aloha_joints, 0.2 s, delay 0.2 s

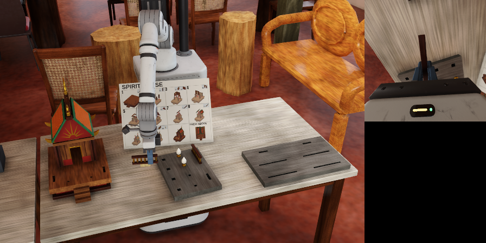R joints 17 57 82 0 41 83, 663 -182 108, 0 0 -100, -98 17 0, 11. Torso joints 608. Base. Camera 1997 -365 1105, -83 20 -52, 24 97 -2
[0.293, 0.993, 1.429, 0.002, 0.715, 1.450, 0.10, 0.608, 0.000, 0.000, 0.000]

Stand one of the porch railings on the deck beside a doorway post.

[0.361, 1.000, 1.401, -0.001, 0.738, 1.700, 0.00, 0.608, 0.000, 0.000, 0.000]
